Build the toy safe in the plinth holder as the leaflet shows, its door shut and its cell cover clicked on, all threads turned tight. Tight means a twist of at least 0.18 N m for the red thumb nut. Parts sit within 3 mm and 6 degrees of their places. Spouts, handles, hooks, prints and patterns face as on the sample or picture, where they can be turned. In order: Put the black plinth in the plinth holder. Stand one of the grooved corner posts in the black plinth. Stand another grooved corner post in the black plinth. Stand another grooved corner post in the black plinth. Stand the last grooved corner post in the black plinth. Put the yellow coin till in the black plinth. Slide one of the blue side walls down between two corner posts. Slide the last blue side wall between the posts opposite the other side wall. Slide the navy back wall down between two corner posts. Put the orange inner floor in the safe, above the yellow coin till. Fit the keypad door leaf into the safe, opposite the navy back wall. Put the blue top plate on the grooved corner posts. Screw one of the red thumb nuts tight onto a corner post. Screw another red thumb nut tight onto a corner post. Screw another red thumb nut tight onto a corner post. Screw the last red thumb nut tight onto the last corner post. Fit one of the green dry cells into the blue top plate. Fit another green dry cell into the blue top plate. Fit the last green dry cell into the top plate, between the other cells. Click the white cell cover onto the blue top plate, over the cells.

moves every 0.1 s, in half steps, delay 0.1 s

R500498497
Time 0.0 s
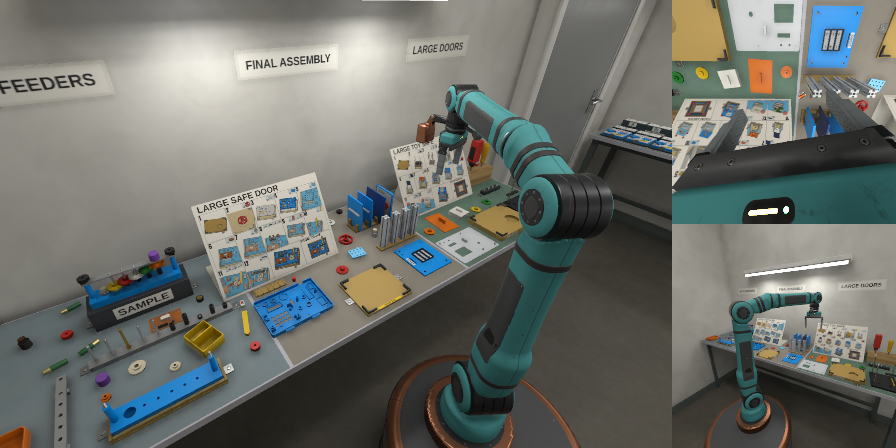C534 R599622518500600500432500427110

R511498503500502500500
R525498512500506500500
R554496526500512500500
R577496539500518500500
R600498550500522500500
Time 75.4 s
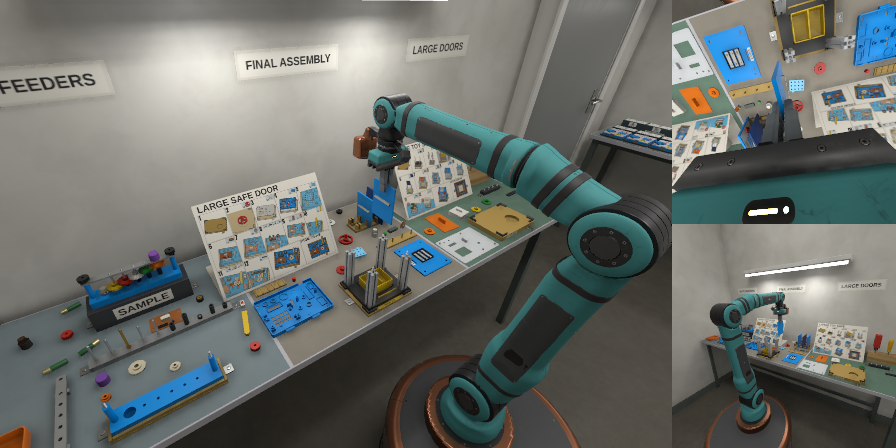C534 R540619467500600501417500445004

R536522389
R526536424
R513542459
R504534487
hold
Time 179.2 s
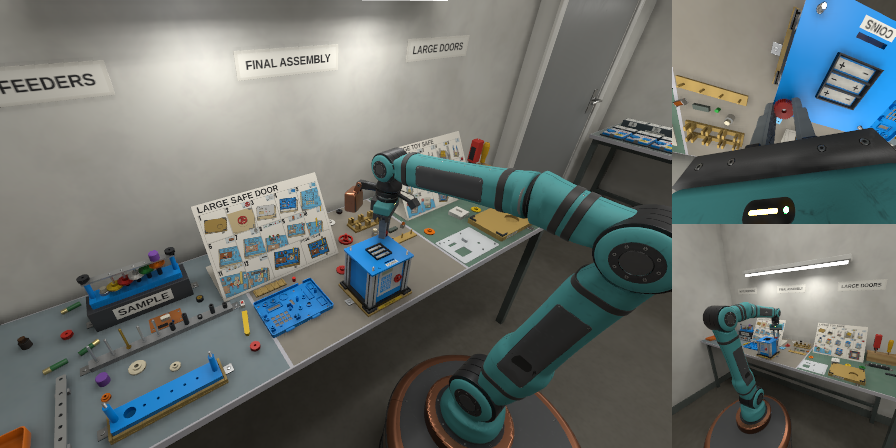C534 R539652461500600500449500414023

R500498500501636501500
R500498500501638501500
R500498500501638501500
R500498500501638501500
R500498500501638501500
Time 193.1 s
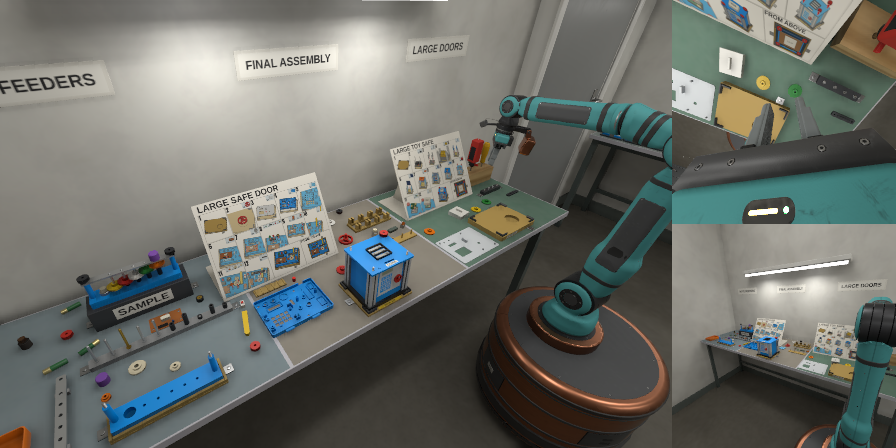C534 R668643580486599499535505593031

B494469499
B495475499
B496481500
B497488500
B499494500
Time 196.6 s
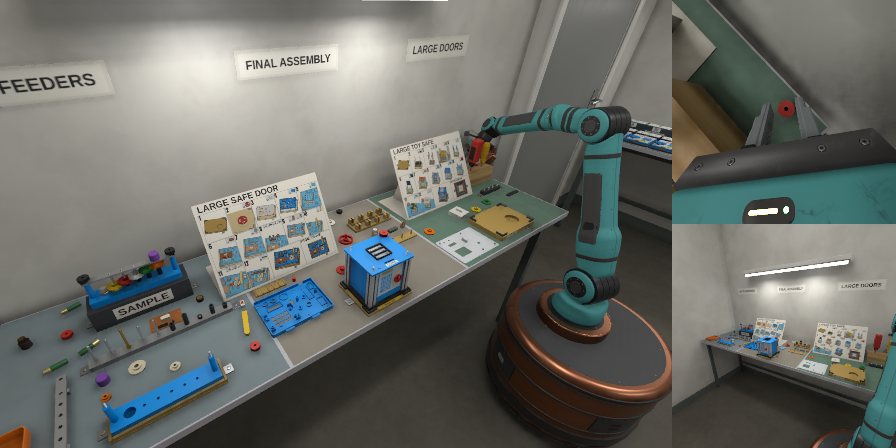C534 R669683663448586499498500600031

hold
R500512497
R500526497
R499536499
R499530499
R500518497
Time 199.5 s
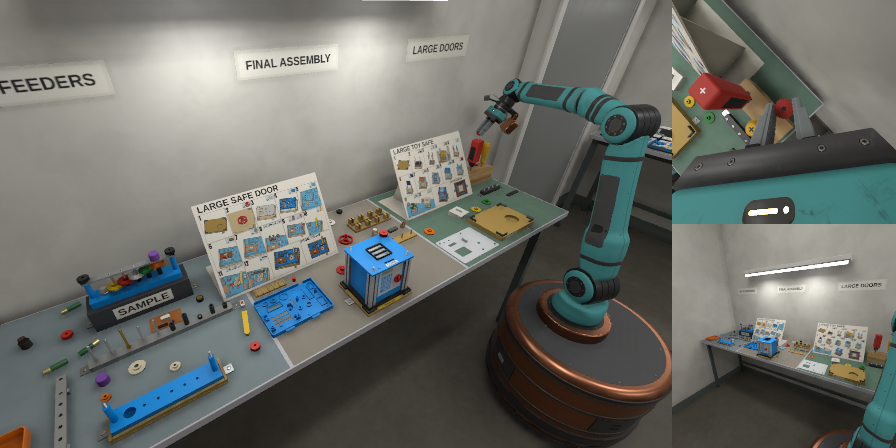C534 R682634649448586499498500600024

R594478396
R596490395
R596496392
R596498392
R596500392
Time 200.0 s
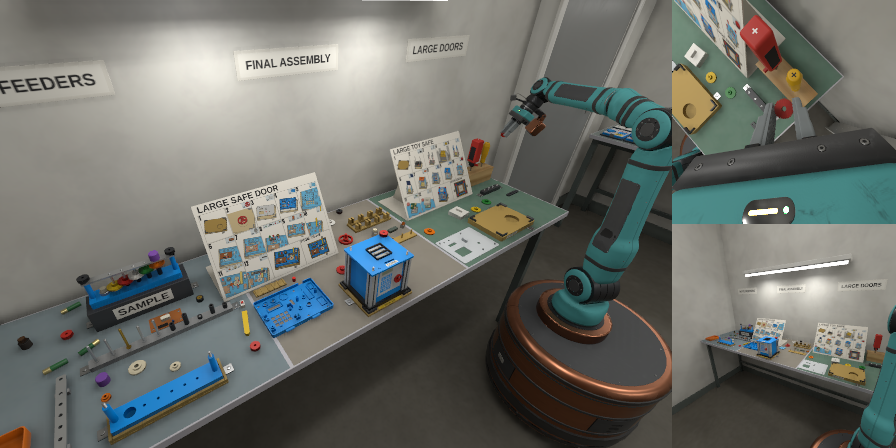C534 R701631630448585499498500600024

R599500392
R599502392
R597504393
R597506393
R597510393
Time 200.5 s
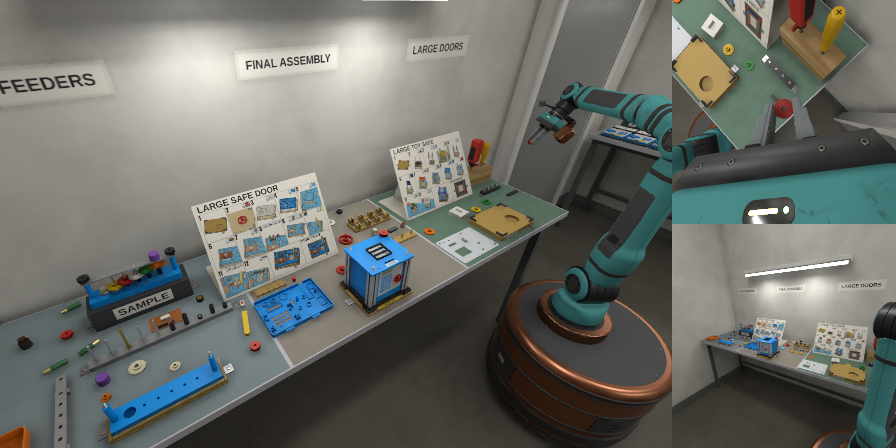C534 R724632605448585499498500600024

R594516396
R589522402
R569528421
R547532445
R526524472
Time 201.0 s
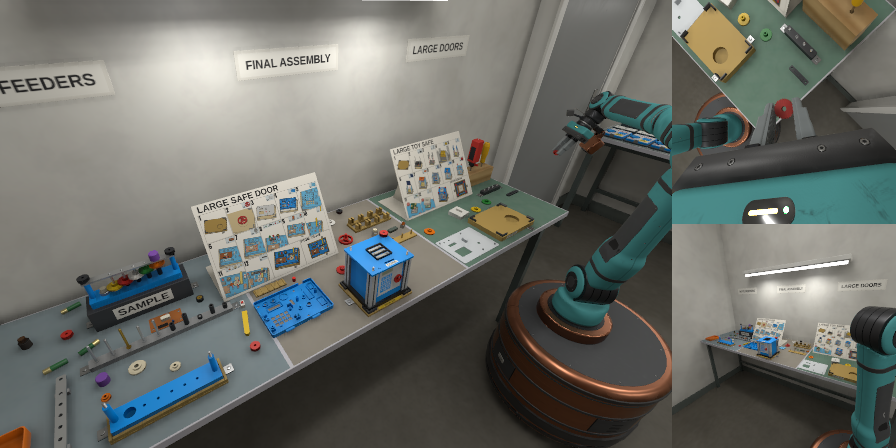C534 R740636588448585499498500600024

R513512487
hold
hold
hold
hold
B500501500
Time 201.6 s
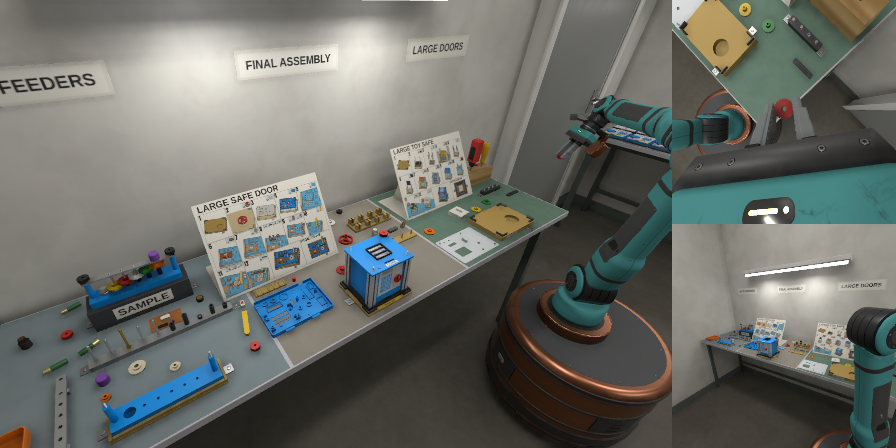C534 R742639586448586499498500600024

B501504500
B502509500
B503514500
B504519500
B506524500
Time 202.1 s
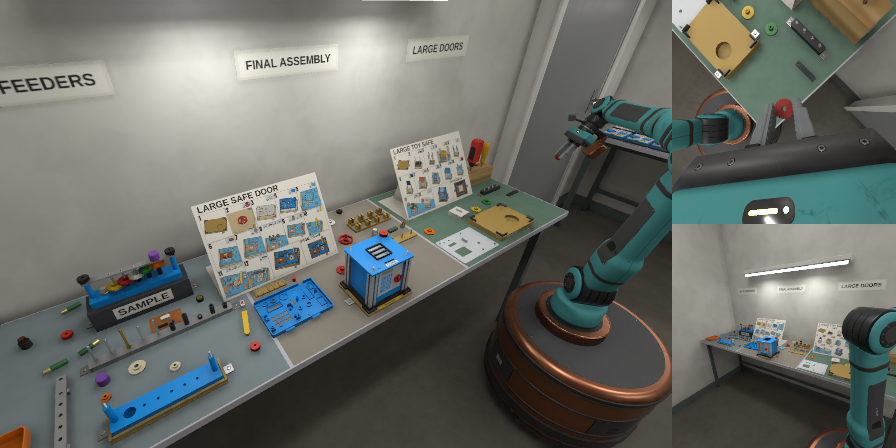C534 R739639583448586498498500600024

B507529500
B508533500
R500498497 B508537499
B509541499
B510545500
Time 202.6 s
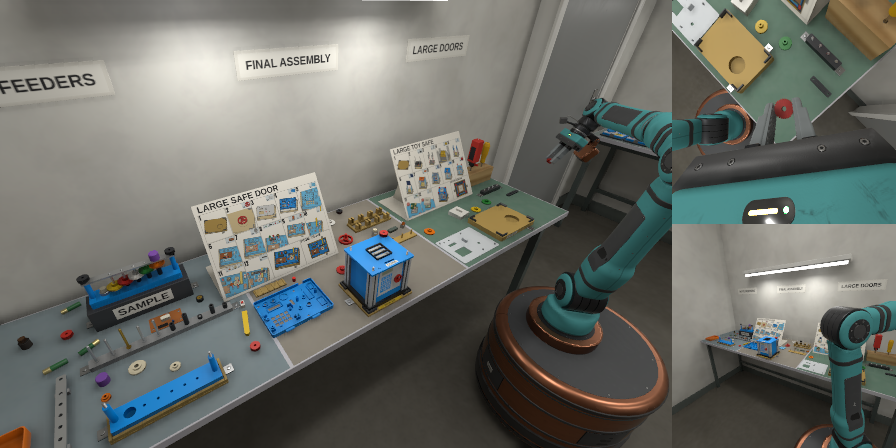C534 R724639573448586499498500600024

B511548500
B512552500
B513556500
B514559500
B514561499
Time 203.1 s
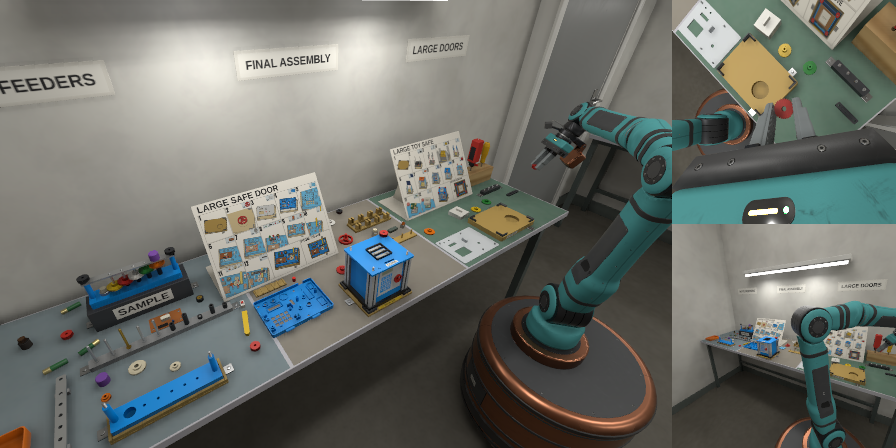C534 R697639556448586499498500600024

B515564499
B515566500
B515568500
B516570500
B517571499
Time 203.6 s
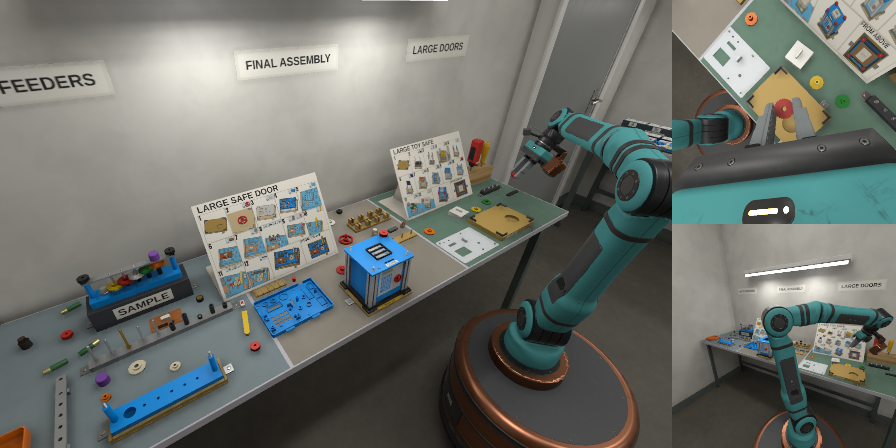C534 R669639538448586499498500600024

B517572499
B517573500
B517573500
B517573500
B516573499
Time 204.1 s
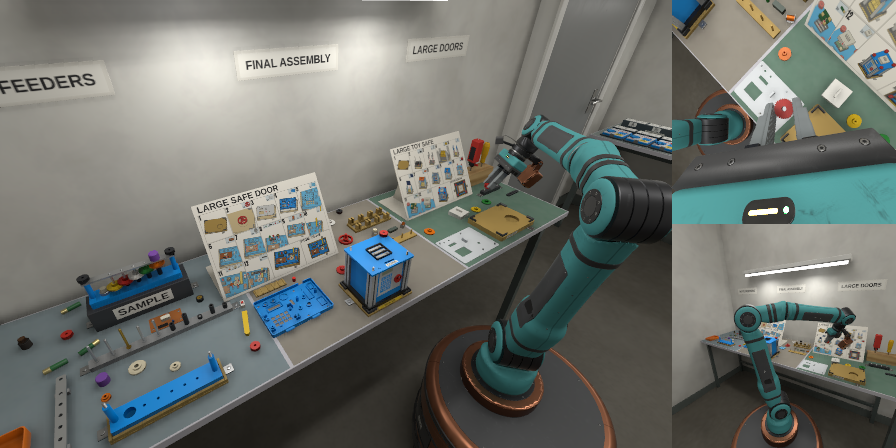C534 R632639513448586499498500600024

B516573499
B516571500
B516570500
B516568500
B515567499
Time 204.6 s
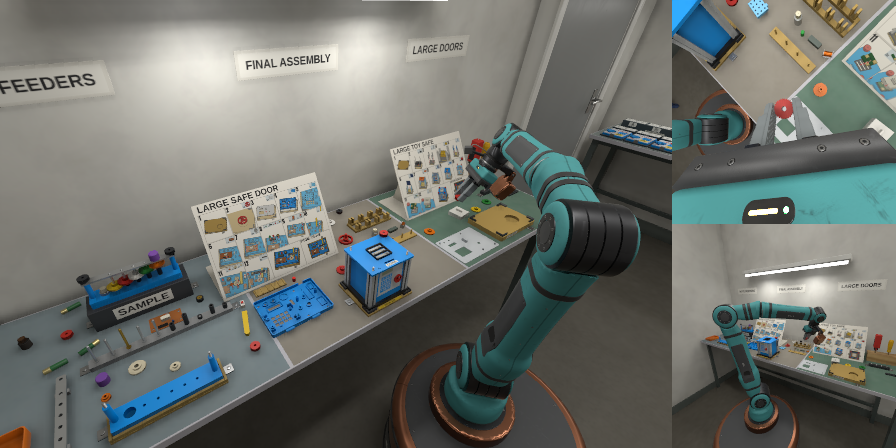C534 R599639492448586499498500600024

B515565499
B514562500
B514559500
B513556500
B512553500
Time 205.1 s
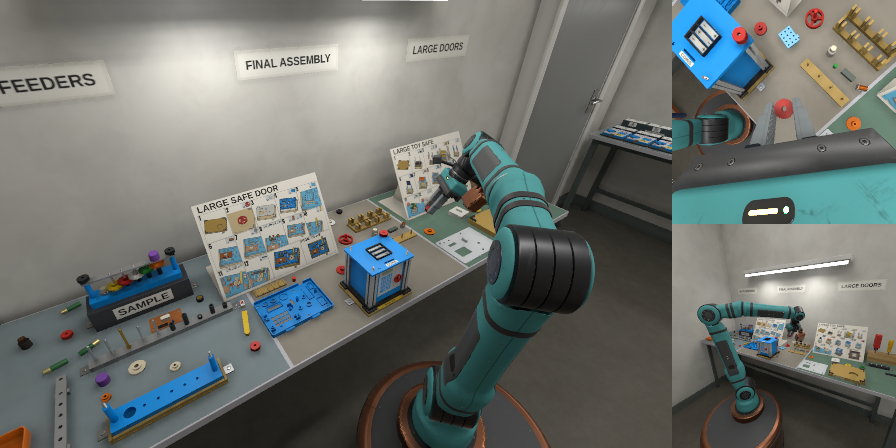C534 R573639475448586499499500600024

B511549500
B511546499
B510542499
B509538500
B507533500
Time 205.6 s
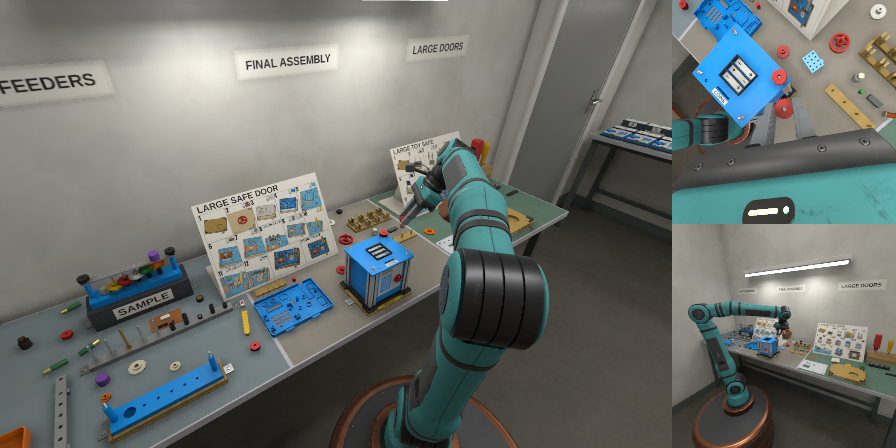C534 R551639461448586499499500600024

B506529500
B506524500
B505520500
B503515500
B502510500
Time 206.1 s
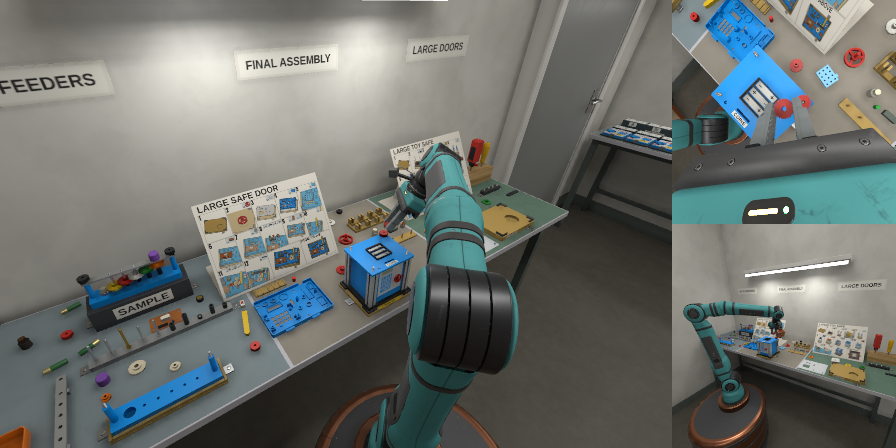C534 R539639453448586499499500600024

B501505500
hold
hold
R511498489
R524498476
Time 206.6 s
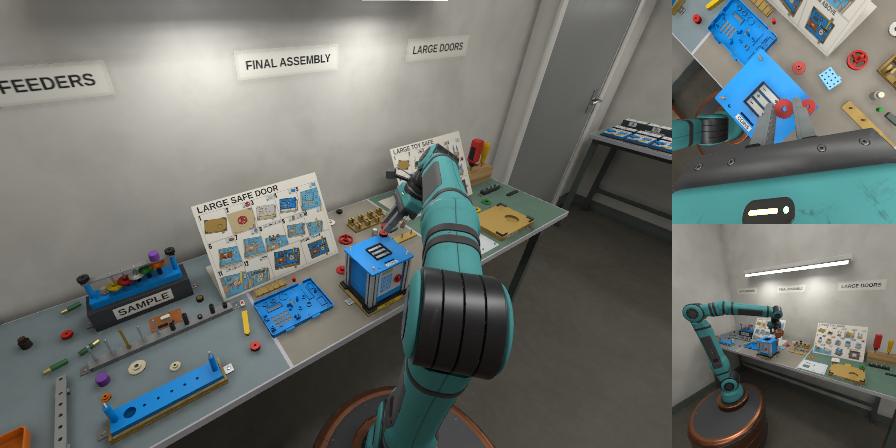C534 R538639452448586499499500600024

R546498458
R560502444
R568514438500498500500
R564526440
R547536457
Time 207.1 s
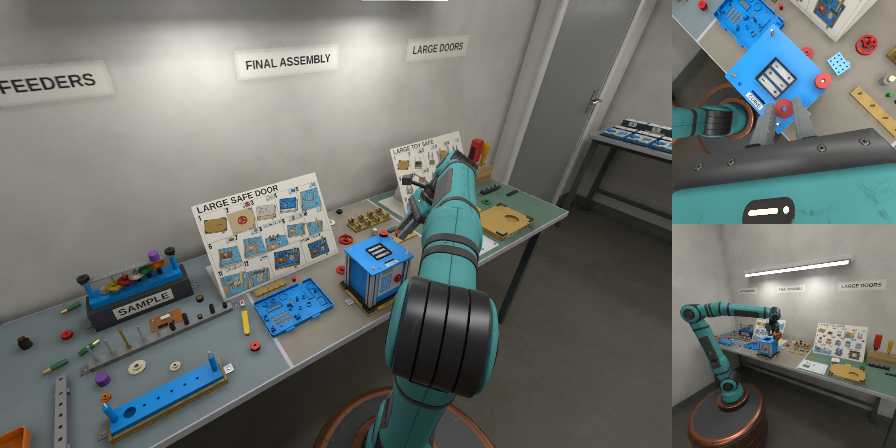C534 R550641442448585499498500600024

R526540475
R510528490
hold
hold
hold
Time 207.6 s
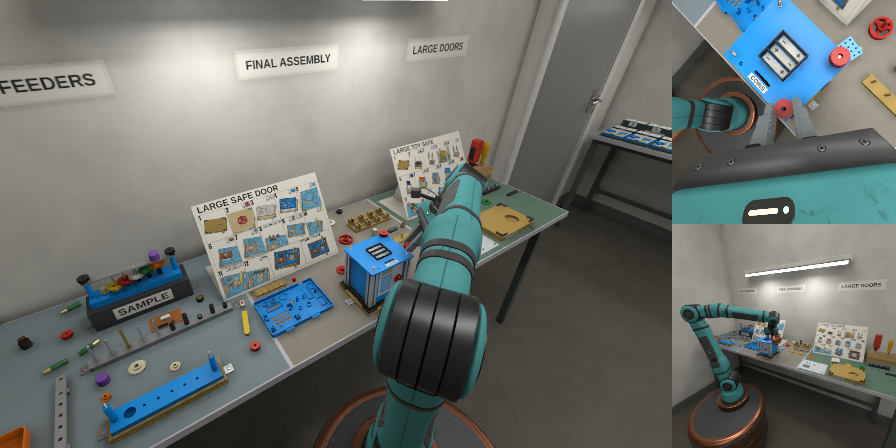C534 R553646439448585499498500600024

hold
R500506497
R500514497
R500516497
R501516499
R501514499
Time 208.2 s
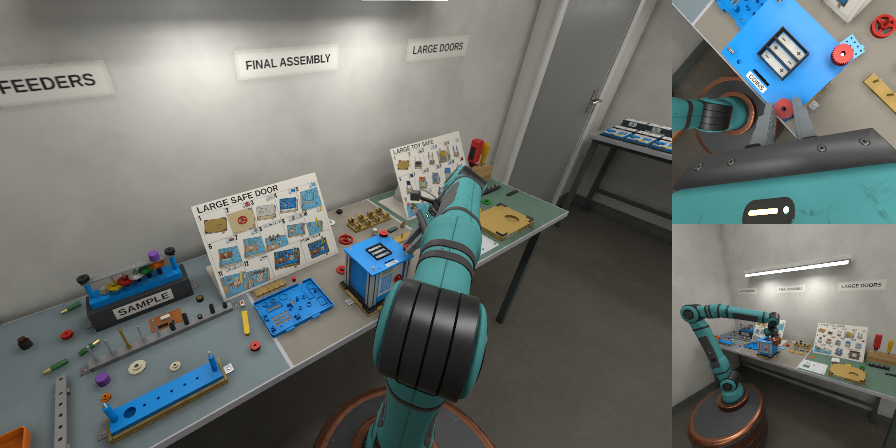C534 R553649439448585499498500600024

R501512499
R501508499
hold
hold
R501500499500500500510
R501500499500500500507
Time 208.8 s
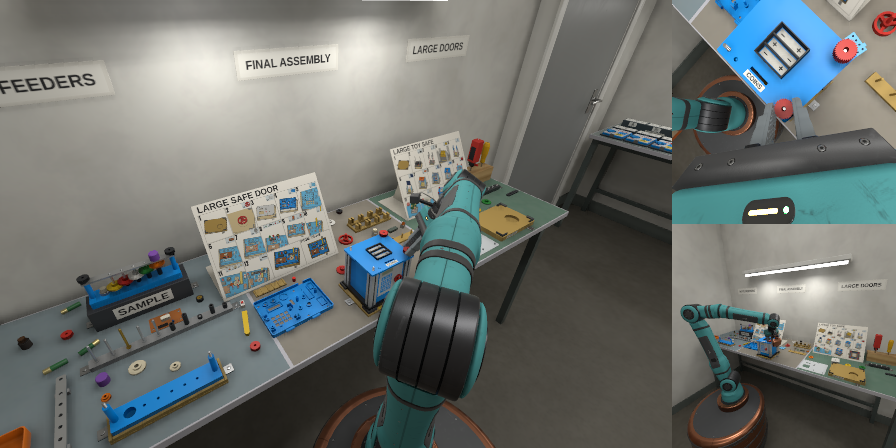C534 R553651439448585499498500600024

hold
hold
R500498497499500496500
R503498497500500489500
R503498497500500483500
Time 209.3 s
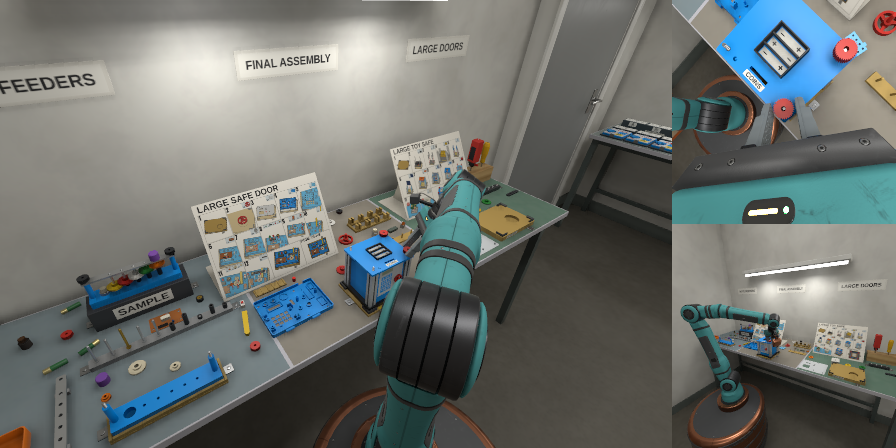C534 R553651439449586498498501600031

R500500497500500477500
R501500499502500473500
R501500499500500472500
R503500497500500472500
R503500497500500472500
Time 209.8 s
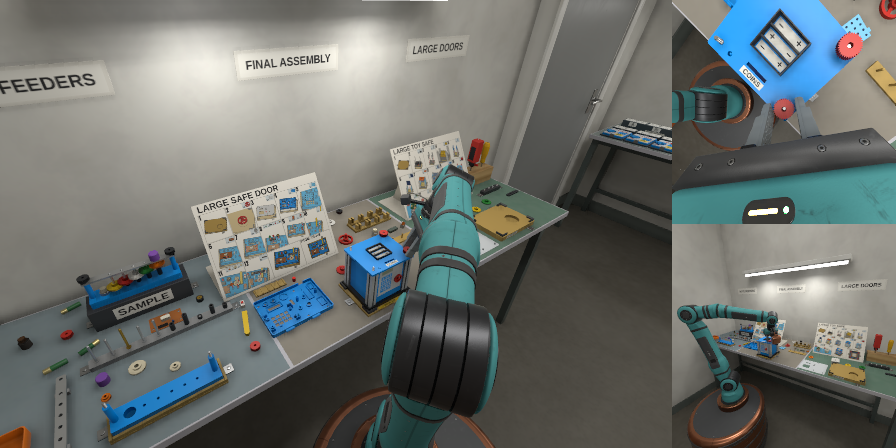C534 R553651439463593499498500600031

R501500499502500470500
R501498499502500470500
R501498499500500472500
R504498499502500473500
R504498499500500475500
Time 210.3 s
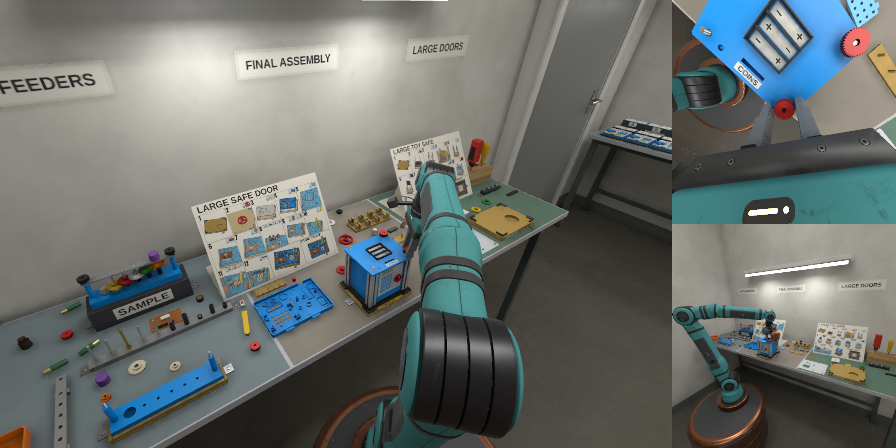C534 R553651439486599499498500600031

R503498500502500476500
R501498499502500482500
R501498499
hold
hold
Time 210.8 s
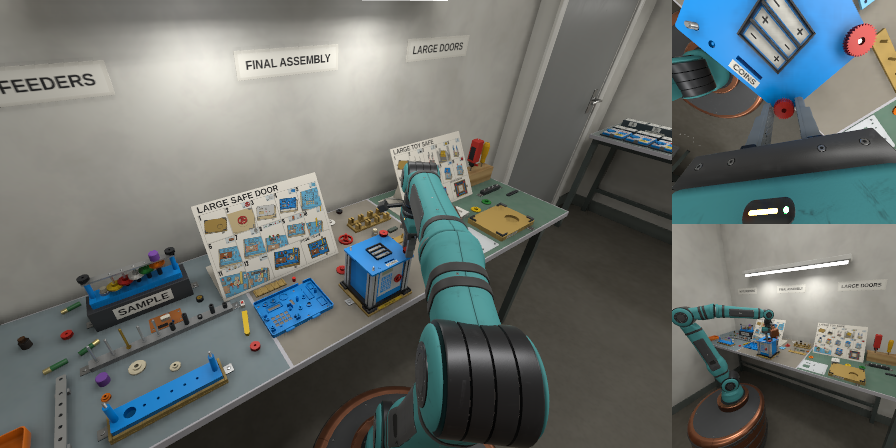C534 R554651439500600500498500600031

hold
R500498497499456501500
R500498497499414501500
R501498499500382500500
R501500499500374500500
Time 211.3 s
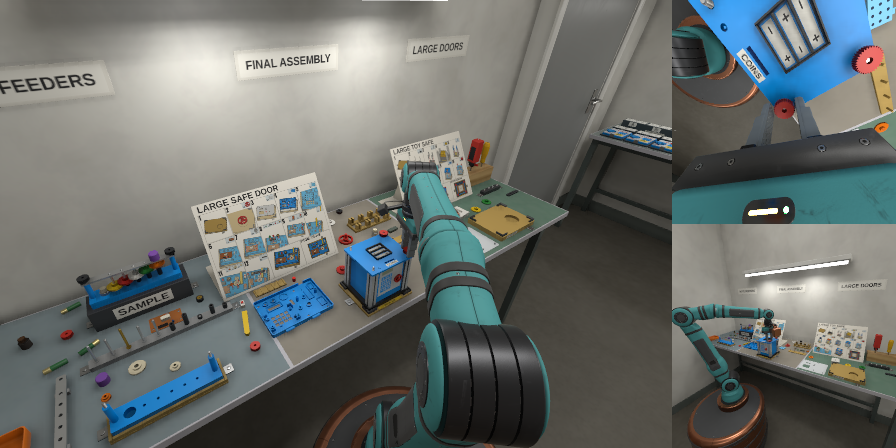C534 R554651439500600500460500592031

R501500499500372500500
R501498499500372500500
R501498499500370500500
R501498499501370501500
R501498499501370501500
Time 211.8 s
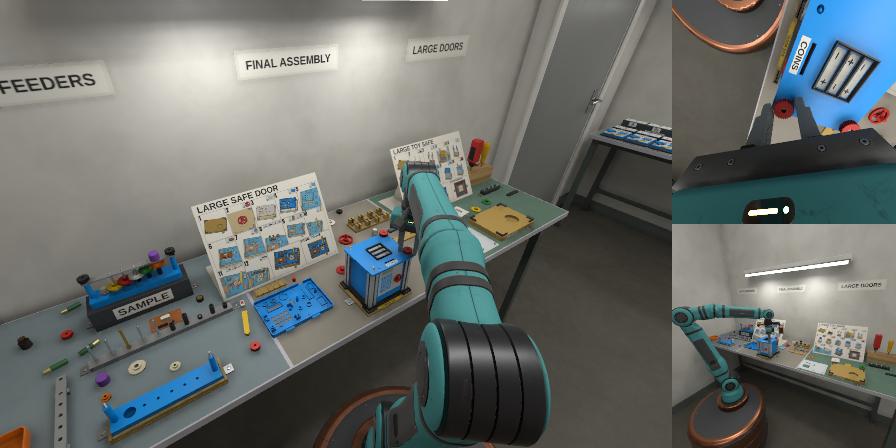C534 R554651439500600500402500520031

R501498499500372500500
R501498499500372500500
R501498499500370500500
R501500499499370501500
R501500499499370501500
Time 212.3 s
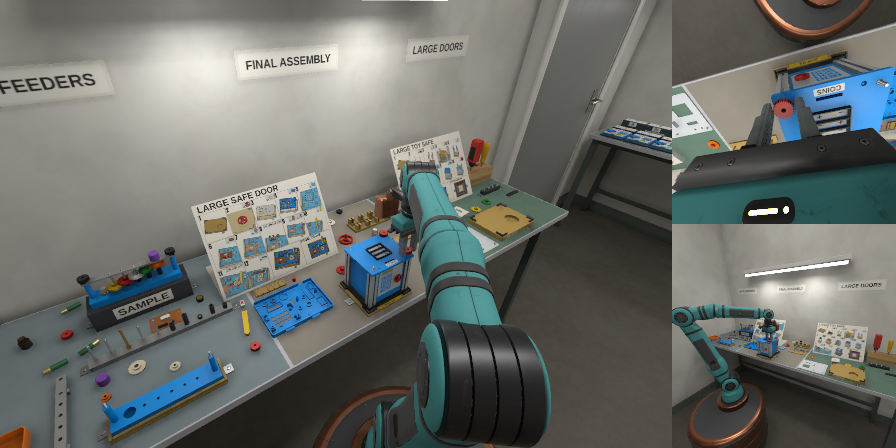C534 R554651439500600500427500431031

R501500499499372501500
R501498499500372500500
R501498499500370500500
R501498499500370500500
R501498499499370501500
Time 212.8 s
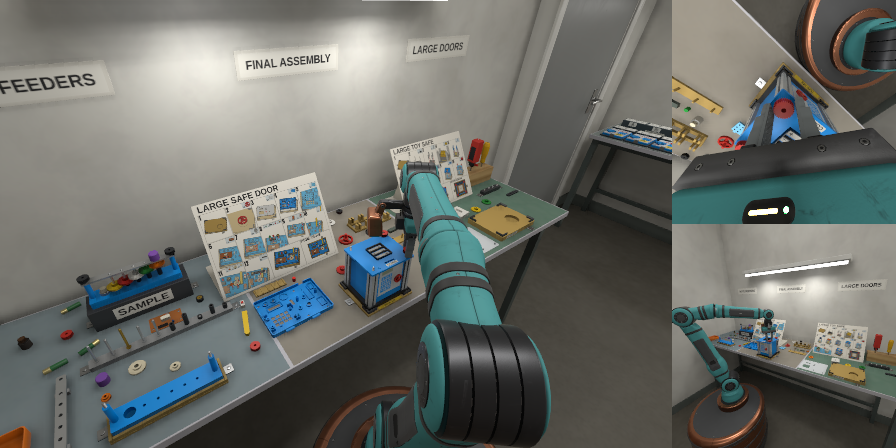C534 R554652439500600500515500401031

R501498499499378501500
R501498499500414500500
R501498499500454500500
hold
R501498499500496500469
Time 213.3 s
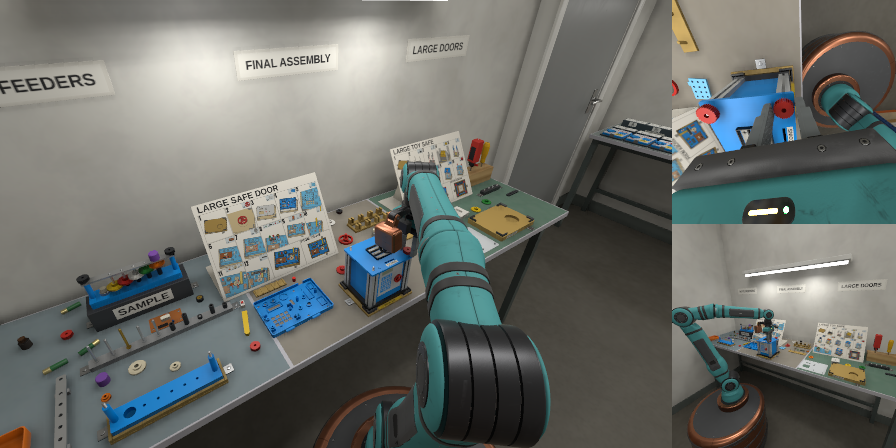C534 R554651439500600500566500425031

hold
hold
hold
R501498499500508500500
R501498499500546500500
R501498499500590500500
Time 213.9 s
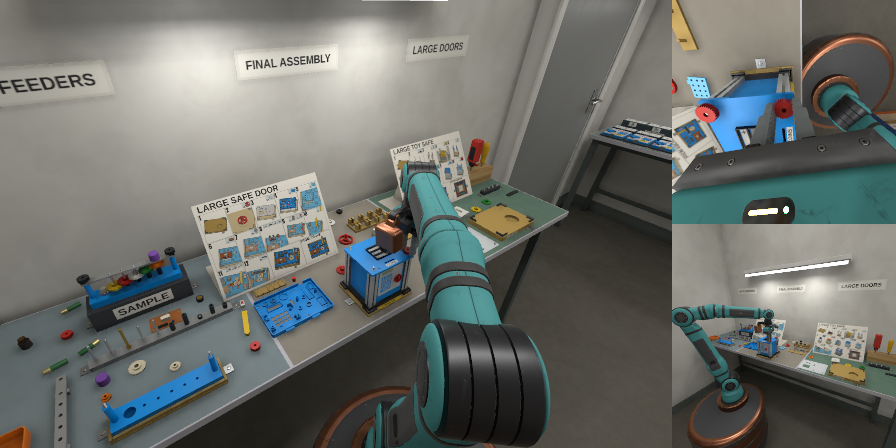C534 R554651439500600500566500425024

R501500499500622500500
R501500499500634500500
R501500499500636500500
R501500499500636500500
R501500499501638499500
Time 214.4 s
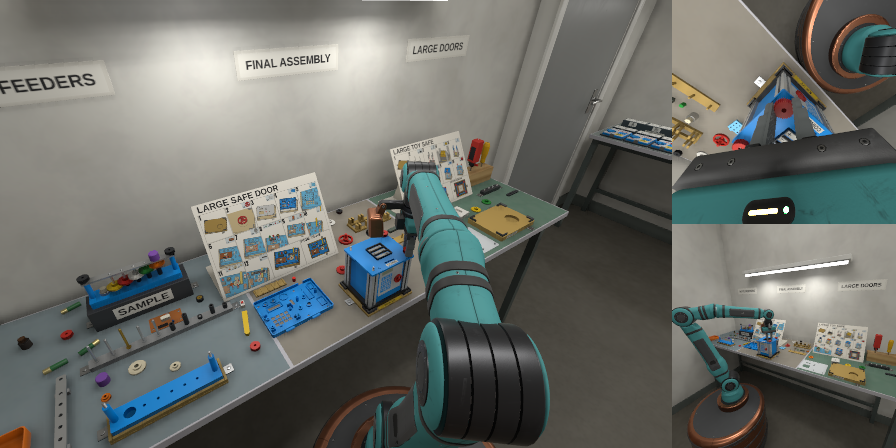C534 R554651439500600499490499400024

R501500499501638499500
R500500497501638499500
R501500499501638499500
R501500499501638499500
R501498499501638499500
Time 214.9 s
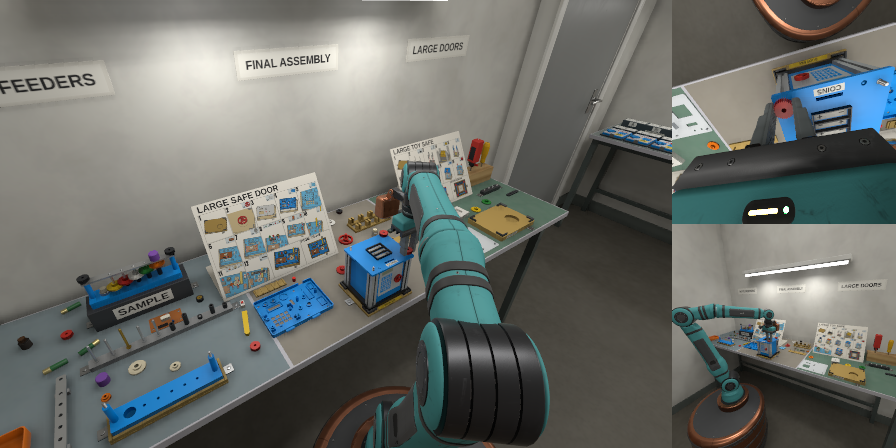C534 R554652439500600500406499466023

R501498499501636499500
R500500497500636500500
R500500497499638499500
R500500497499638499500
R501500499499638499500
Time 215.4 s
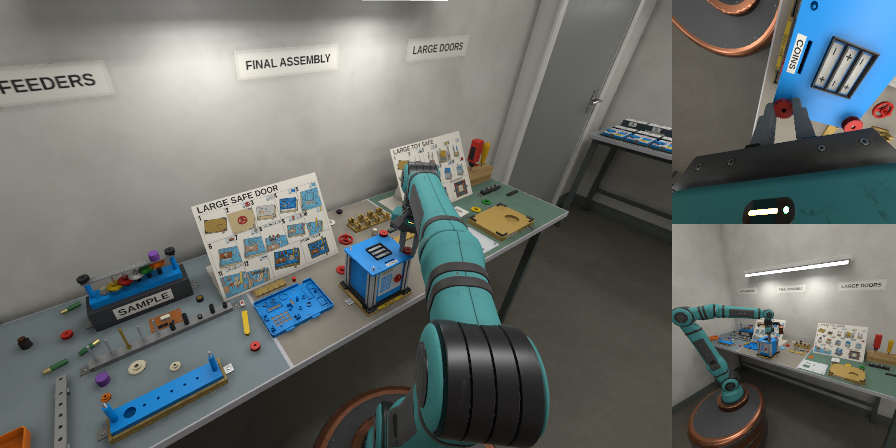C534 R554652439500600500422500562023

R501498499499638499500
R501498499499638499500
R501500499499638499500
R500500497500638500500
R500500497500638500500
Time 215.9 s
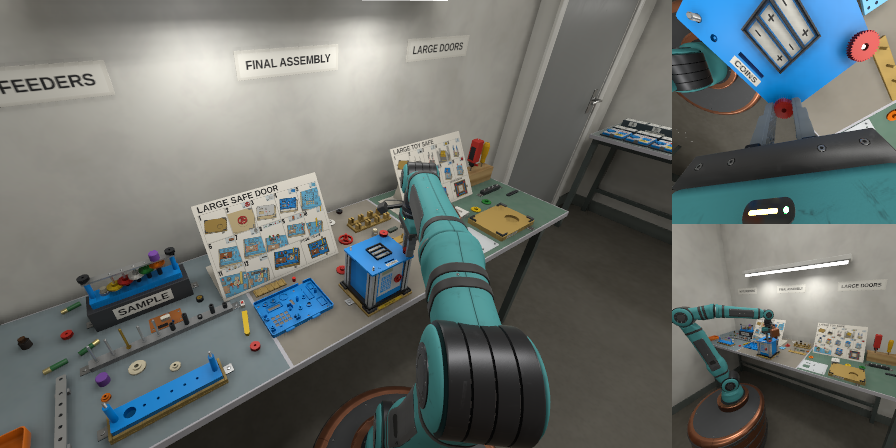C534 R554652439500600500512500599023

R500500497499638501500
R501498499499638501500
R501498499499636501500
R501500499500630500500
R501498499500592500500
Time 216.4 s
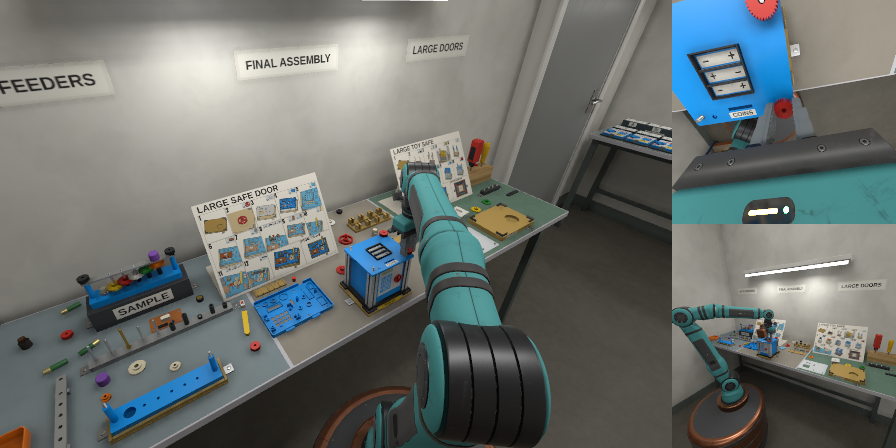C534 R554652439500600500586500551023

hold
hold
R501498499500504500500
hold
hold
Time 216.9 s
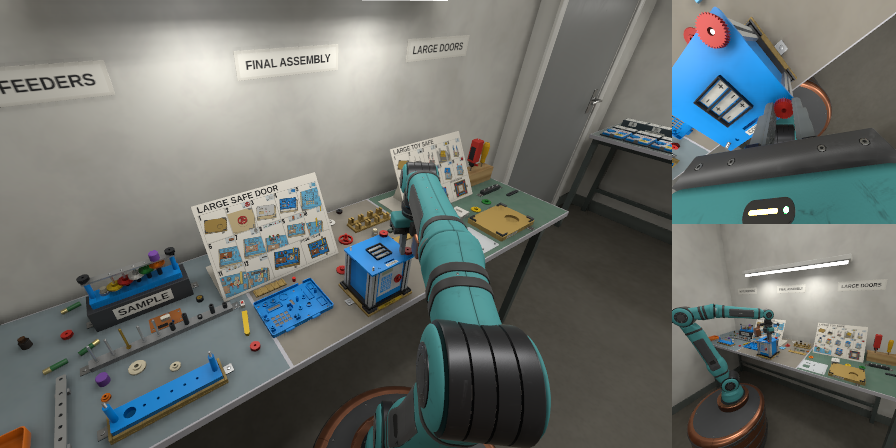C534 R554652439500600500599500513023

hold
R501498499500500500510
R501498499500500500508
hold
hold
R501500499501476501500
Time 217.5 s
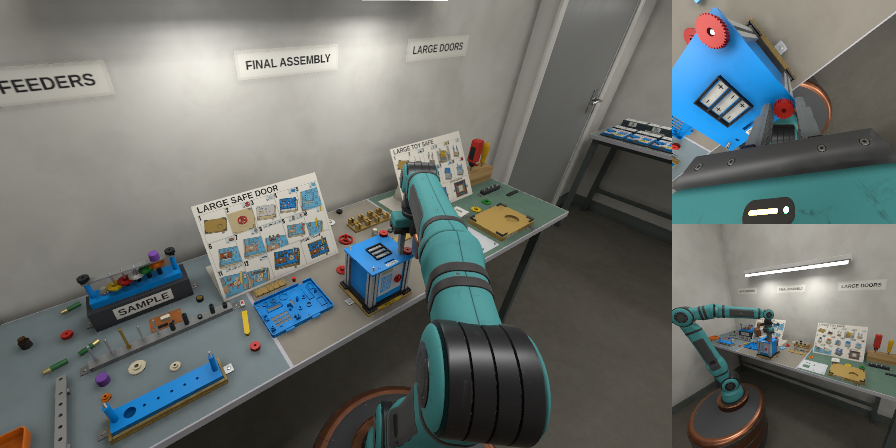C534 R554652439500600500599500513031

R501500499500434500500
R501498499500394500500
R501498499500372500500
R501498499500364500500
R500498497500362500500
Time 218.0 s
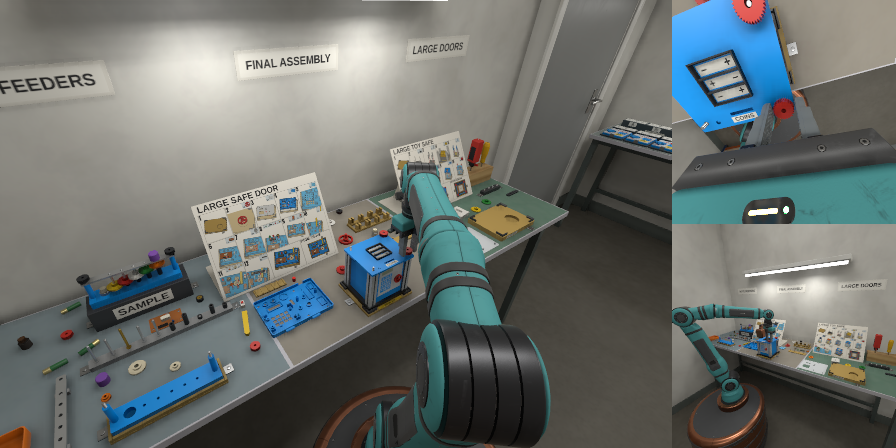C534 R554652439500600500574500567031

R500498497500362500500
R501498499500362500500
R501498499500364500500
R501498499500364500500
R501498499500364500500
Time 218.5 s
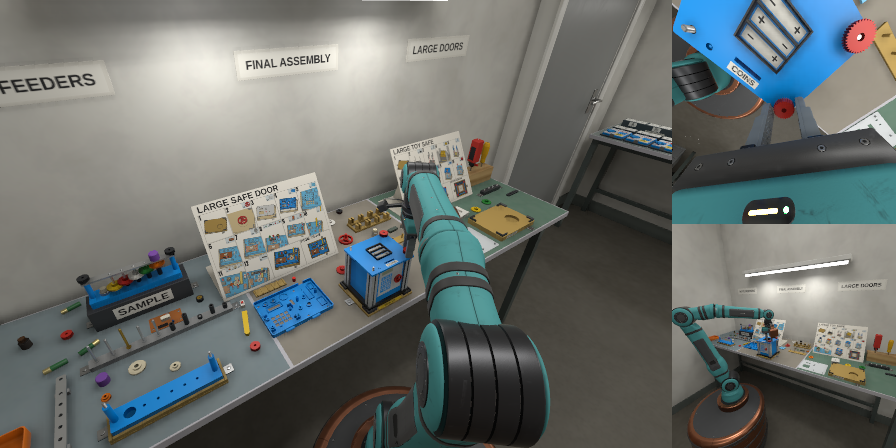C534 R554652439500600500492500600031

R501498499500362500500
R501500499501362501500
R501500499501362501500
R501498499500364500500
R501498499500364500500
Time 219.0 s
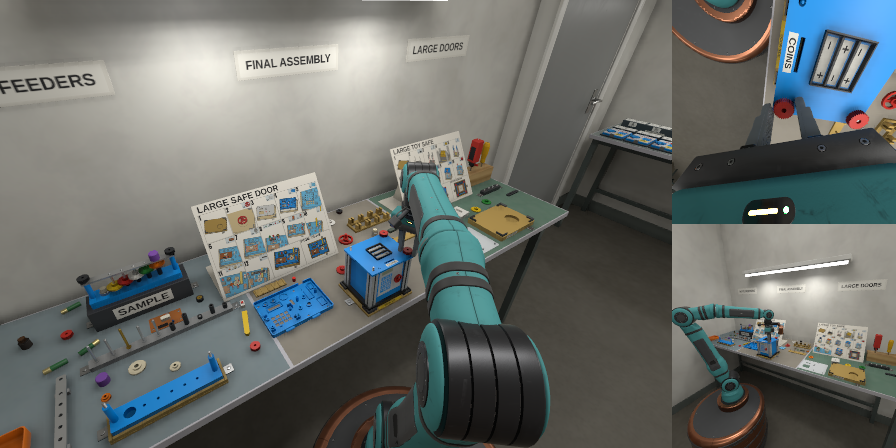C534 R554652439500600500411500545031

R501498499500362500500
R501498499499362501500
R501498499499362501500
R501498499500364500500
R501498499501364501500
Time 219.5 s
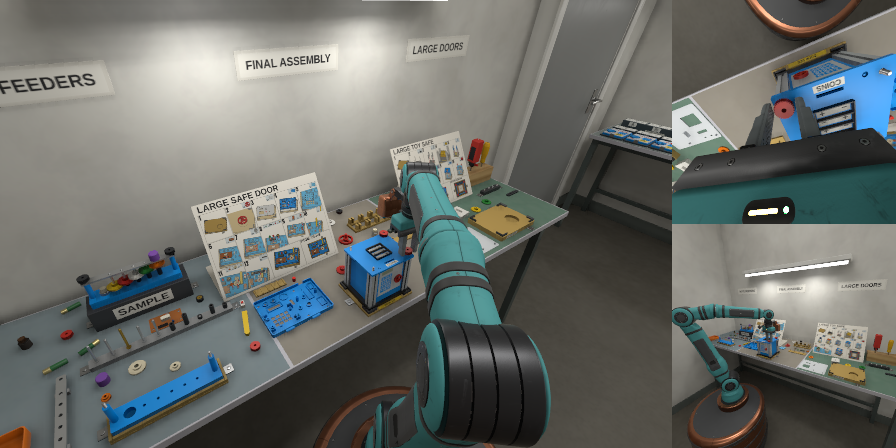C534 R554652439500600499420500440031

R501498499501364501500
R501498499499362501500
R501500499499362501500
R501498499500386500500
R501498499500430500500
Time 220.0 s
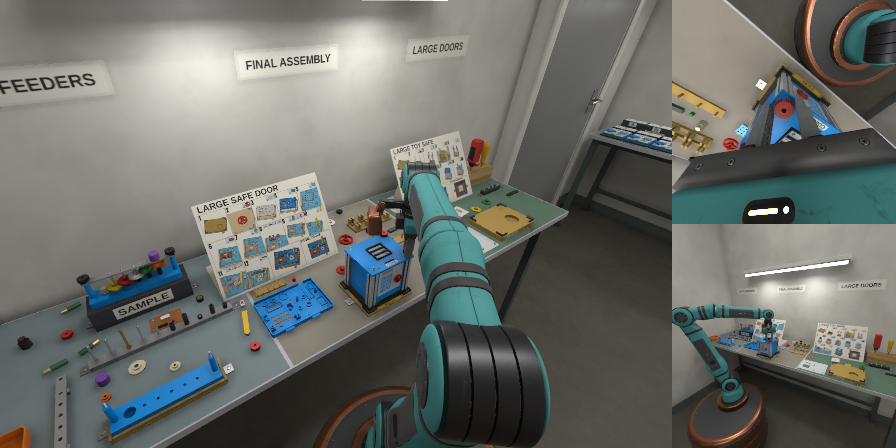C534 R554652439500600500499500400031

hold
hold
R501500499500500500469
hold
hold
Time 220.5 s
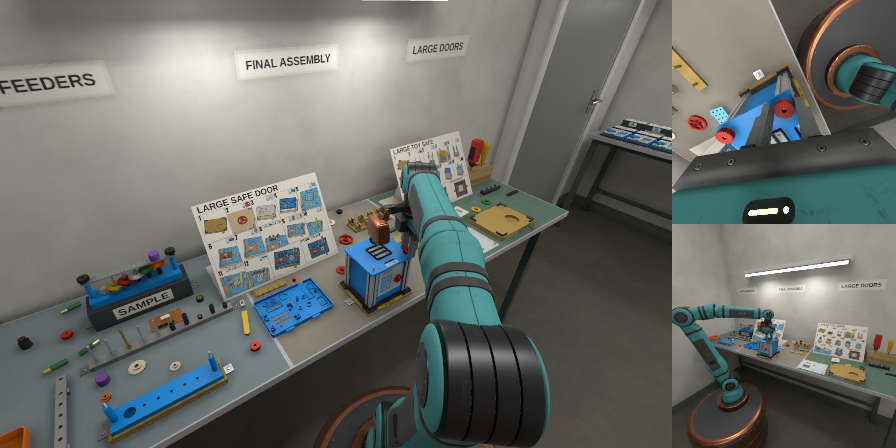C534 R554652439500600500530500404025

hold
R501498499500524500500
R501498499500568500500
R501498499500606500500
R501498499500628500500
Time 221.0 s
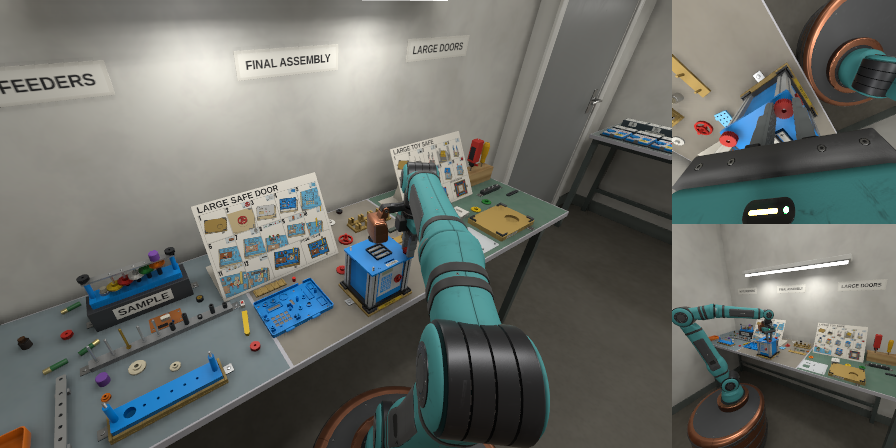C534 R554652439500600500516500401024

R501498499500634500500
R501498499500638500500
R501498499500638500500
R501498499500638500500
R501498499500636500500
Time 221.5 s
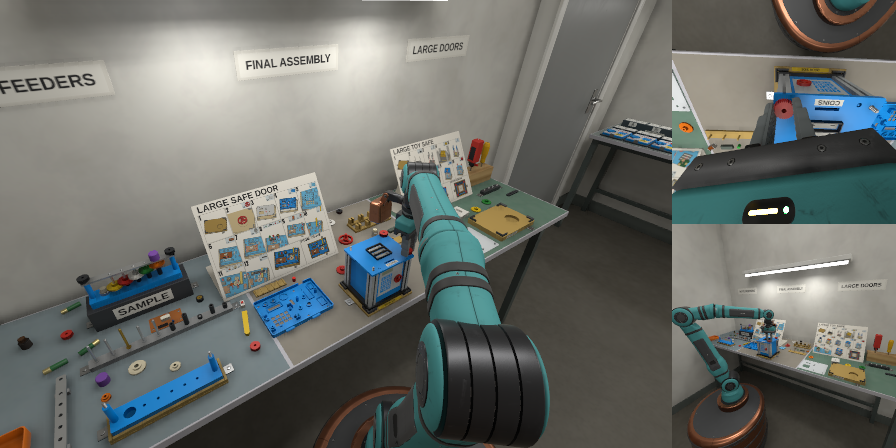C534 R554652439500600500427500432024

R501498499500636500500
R501498499500638500500
R501498499500638500500
R501498499500638500500
R501498499500638500500
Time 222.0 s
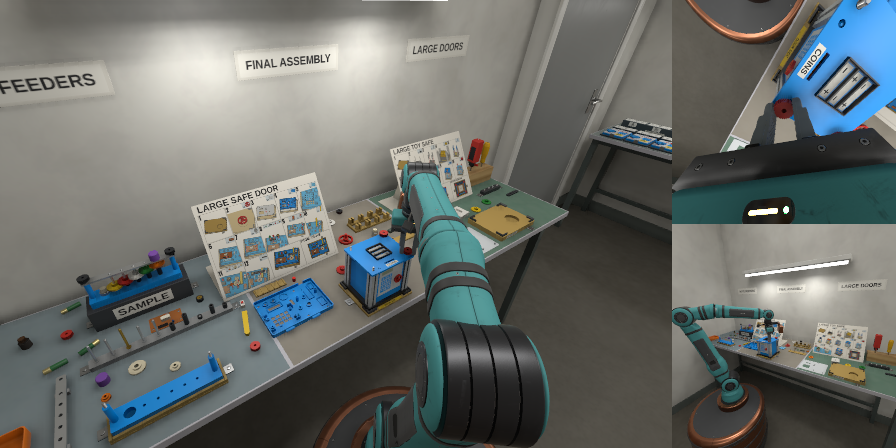C534 R554652439500600500404500527024

R501498499500638500500
R501498499500638500500
R501498499500636500500
R501498499500636500500
R501498499500636500500
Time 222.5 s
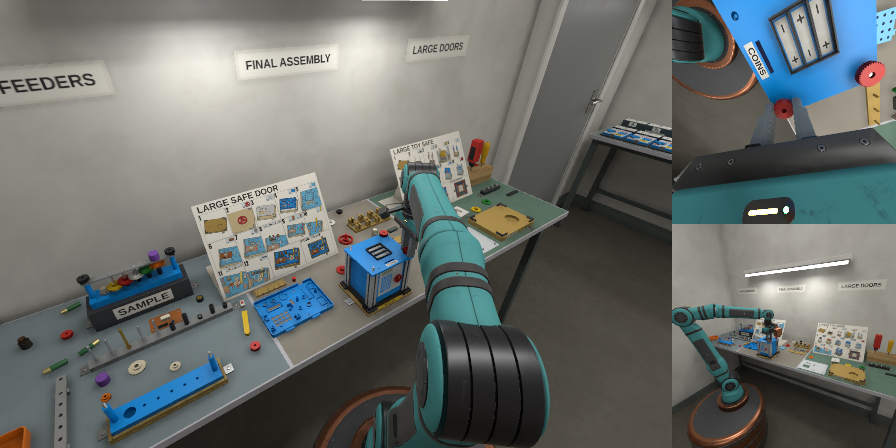C534 R554652439500600500472500596024

R501498499500638500500
R501498499500638500500
R501498499500638500500
R501498499500638500500
R501498499500638500500
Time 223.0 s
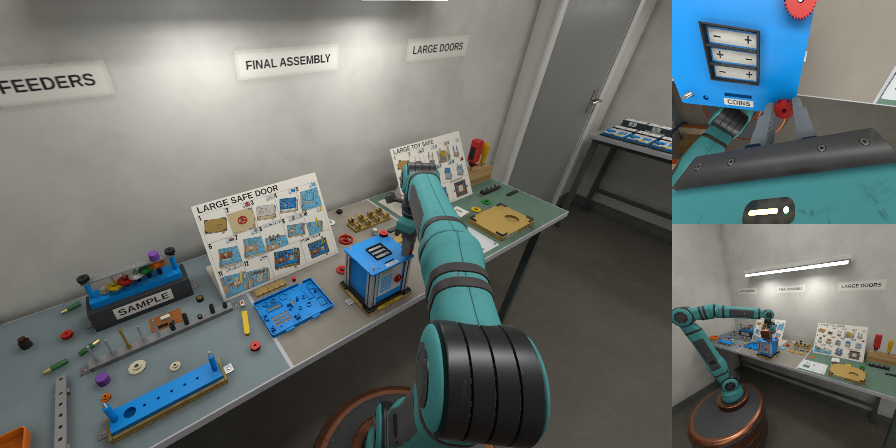C534 R554652439500600500567500574024

R501498499500612500500
R501498499500570500500
hold
hold
hold
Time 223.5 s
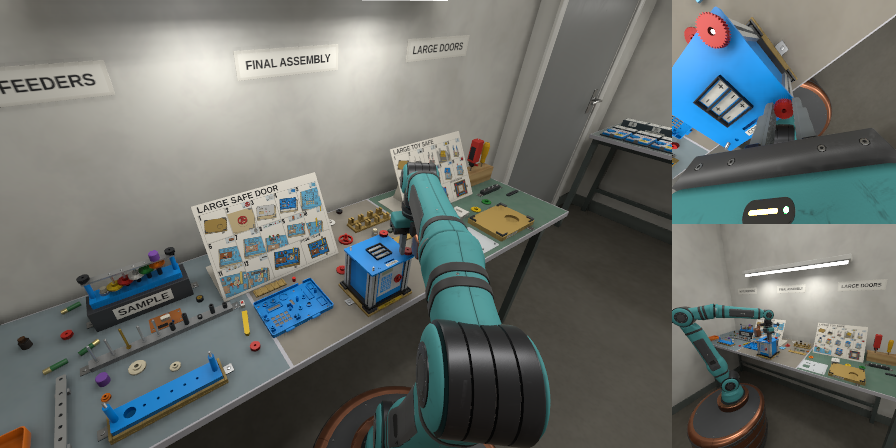C534 R554652439500600500599500513024

hold
R501498499500500500510
R501498499500500500507
hold
hold
